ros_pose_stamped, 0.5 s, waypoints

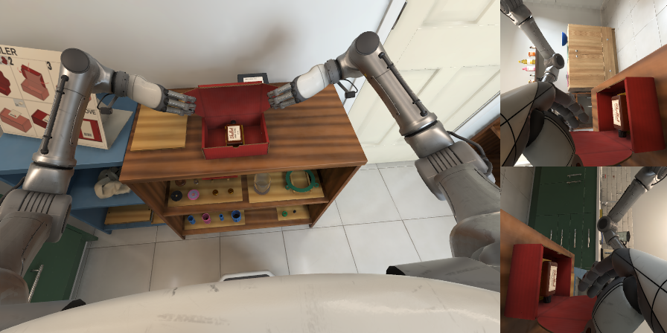R 669 -156 160, 51 58 -63, -68 73 13, 59, tips 12 13 134, 25 88 136, 6 88 135, -11 89 131. L 667 152 163, 51 -59 -63, 68 72 -13, 70, tips 12 -8 134, 25 -93 135, 6 -94 135, -12 -94 131. Base. Camera 125 -7 636, 53 -5 -85, -9 -100 0
right_pose: {position: {x: 0.6685, y: -0.1557, z: 0.1604}, orientation: {x: -0.306, y: 0.851, z: 0.209, w: 0.373}}
right_gripper: {position: 0.0592}
right_thumb: {thumb_x: 0.0124, thumb_y: 0.0129, thumb_z: 0.1342}
right_index: {index_x: 0.0247, index_y: 0.0884, index_z: 0.1358}
right_middle: {middle_x: 0.0062, middle_y: 0.0883, middle_z: 0.1354}
right_ring: {ring_x: -0.0112, ring_y: 0.0891, ring_z: 0.1313}
left_pose: {position: {x: 0.6666, y: 0.1525, z: 0.1633}, orientation: {x: 0.308, y: 0.848, z: -0.212, w: 0.377}}
left_gripper: {position: 0.0697}
left_thumb: {thumb_x: 0.0116, thumb_y: -0.0078, thumb_z: 0.1339}
left_index: {index_x: 0.0253, index_y: -0.0932, index_z: 0.1353}
left_middle: {middle_x: 0.0064, middle_y: -0.0941, middle_z: 0.1350}
left_ring: {ring_x: -0.0115, ring_y: -0.0941, ring_z: 0.1312}
base: {forward: 0.0000, left: 0.0000, turn_left: 0.000}

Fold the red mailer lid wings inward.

right_pose: {position: {x: 0.6924, y: -0.1196, z: 0.1381}, orientation: {x: -0.309, y: 0.849, z: 0.211, w: 0.372}}
right_gripper: {position: 0.0593}
right_thumb: {thumb_x: 0.0122, thumb_y: 0.0129, thumb_z: 0.1343}
right_index: {index_x: 0.0247, index_y: 0.0885, index_z: 0.1358}
right_middle: {middle_x: 0.0067, middle_y: 0.0875, middle_z: 0.1348}
right_ring: {ring_x: -0.0112, ring_y: 0.0895, ring_z: 0.1313}
left_pose: {position: {x: 0.6881, y: 0.1208, z: 0.1399}, orientation: {x: 0.303, y: 0.850, z: -0.208, w: 0.377}}
left_gripper: {position: 0.0595}
left_thumb: {thumb_x: 0.0122, thumb_y: -0.0126, thumb_z: 0.1339}
left_index: {index_x: 0.0243, index_y: -0.0879, index_z: 0.1353}
left_middle: {middle_x: 0.0064, middle_y: -0.0891, middle_z: 0.1350}
left_ring: {ring_x: -0.0115, ring_y: -0.0892, ring_z: 0.1312}
base: {forward: -0.0001, left: 0.0001, turn_left: 0.000}
